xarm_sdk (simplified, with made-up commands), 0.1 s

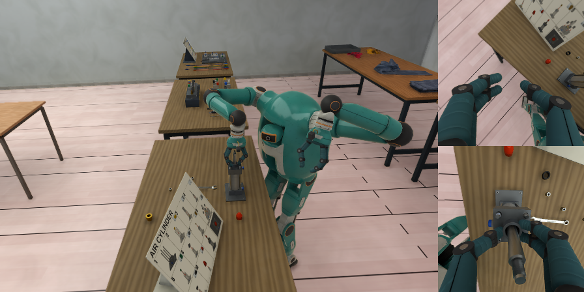R 407 57 184, 6 -1 -100, 90 -43 6, 21, tips 0 -19 144, 12 20 146, -12 18 145. L 331 421 339, 42 8 -90, 16 -99 -2, 30, tips 0 24 146, 12 -23 147, -12 -23 147. Base. Camera 1052 973 940, -45 -74 -51, -84 54 -3
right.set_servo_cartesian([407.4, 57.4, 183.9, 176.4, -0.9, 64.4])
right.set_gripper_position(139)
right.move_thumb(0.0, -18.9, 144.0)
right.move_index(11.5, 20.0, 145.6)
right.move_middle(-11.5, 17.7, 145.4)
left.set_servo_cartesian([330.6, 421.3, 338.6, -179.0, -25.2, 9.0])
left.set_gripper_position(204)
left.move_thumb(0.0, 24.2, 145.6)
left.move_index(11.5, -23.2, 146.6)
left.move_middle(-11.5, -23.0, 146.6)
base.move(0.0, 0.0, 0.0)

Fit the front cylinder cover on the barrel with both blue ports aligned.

right.set_servo_cartesian([408.3, 57.9, 183.8, 176.4, -0.9, 64.3])
right.set_gripper_position(48)
right.move_thumb(0.0, -12.4, 141.5)
right.move_index(11.5, 14.5, 144.5)
right.move_middle(-11.5, 12.8, 144.4)
left.set_servo_cartesian([330.9, 421.5, 337.7, -179.0, -25.2, 9.0])
left.set_gripper_position(202)
left.move_thumb(0.0, 24.8, 145.8)
left.move_index(11.5, -23.3, 146.5)
left.move_middle(-11.5, -22.7, 146.7)
base.move(0.1, 0.1, 0.0)
